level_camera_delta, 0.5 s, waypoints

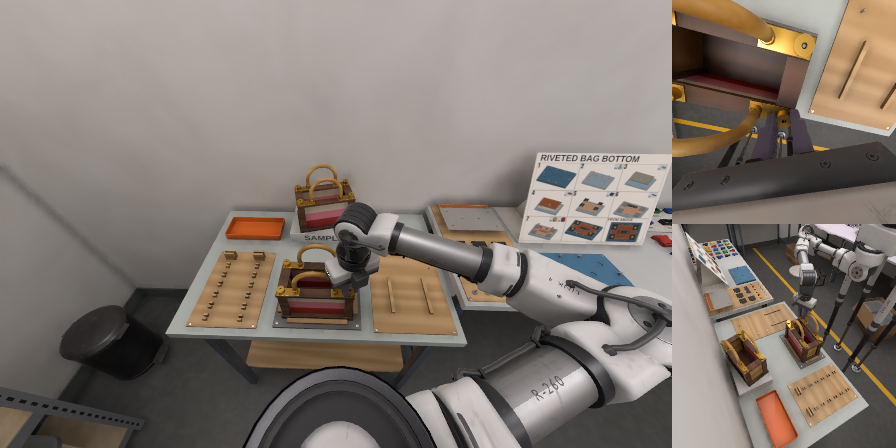R 35 518 301, -1 100 1, 91 0 42, 18. Base. Camera 666, 0 70 72, 100 0 0

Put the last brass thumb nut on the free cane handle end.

R501501499499627500482 B500500500
